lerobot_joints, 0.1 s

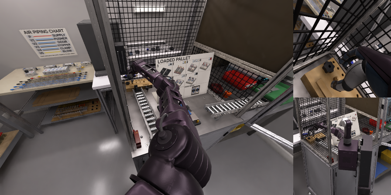R joints 48 67 -30 58 61 -54 7, 538 -591 88, 12 -5 -99, 90 -42 13, 44, tips 12 11 105, 20 67 105, 5 67 105, -8 34 56, -18 33 49. Torso joints 690. Base. Head -60 43. Camera 92 -76 517, 36 -63 -68, -87 -50 0
{"j1.pos": 47.7, "j2.pos": 66.6, "j3.pos": -29.5, "j4.pos": 57.6, "j5.pos": 61.1, "j6.pos": -54.1, "j7.pos": 6.7, "grip.pos": 54, "thumb_x.pos": 12.5, "thumb_y.pos": 10.9, "thumb_z.pos": 104.5, "index_x.pos": 19.5, "index_y.pos": 67.1, "index_z.pos": 105.3, "middle_x.pos": 5.4, "middle_y.pos": 67.3, "middle_z.pos": 105.2, "ring_x.pos": -8.5, "ring_y.pos": 33.8, "ring_z.pos": 55.7, "little_x.pos": -18.3, "little_y.pos": 33.3, "little_z.pos": 49.4, "t1.pos": 690.2, "forward.pos": 0.0, "left.pos": 0.0, "turn_left.pos": 0.0, "pan.pos": -60.2, "tilt.pos": 43.0}

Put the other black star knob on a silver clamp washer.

{"j1.pos": 50.6, "j2.pos": 63.2, "j3.pos": -29.4, "j4.pos": 51.6, "j5.pos": 64.4, "j6.pos": -52.4, "j7.pos": -4.1, "grip.pos": 55, "thumb_x.pos": 12.6, "thumb_y.pos": 10.8, "thumb_z.pos": 104.5, "index_x.pos": 19.5, "index_y.pos": 66.8, "index_z.pos": 105.3, "middle_x.pos": 5.4, "middle_y.pos": 67.5, "middle_z.pos": 105.2, "ring_x.pos": -8.5, "ring_y.pos": 33.8, "ring_z.pos": 55.8, "little_x.pos": -18.0, "little_y.pos": 33.3, "little_z.pos": 48.7, "t1.pos": 690.2, "forward.pos": 0.1, "left.pos": 0.1, "turn_left.pos": 0.0, "pan.pos": -60.2, "tilt.pos": 43.0}
